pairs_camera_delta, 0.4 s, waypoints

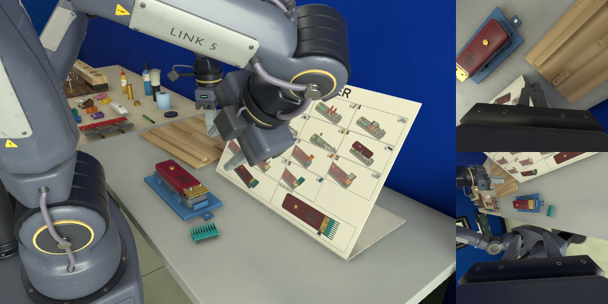R -5 -7 533, -38 39 84, 42 88 -22, 46. L -43 -59 939, 3 89 45, 17 -44 88, 8. Base. Camera 469, -3 -90 -44

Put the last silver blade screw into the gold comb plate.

R: position x=+0 y=+0 z=+0 | L: position x=-18 y=+72 z=-132 rotation rx=-1.0 ry=-21.2 rz=-10.4 grip=-8 | base forward=+0 left=+0 turn_left=+0.0
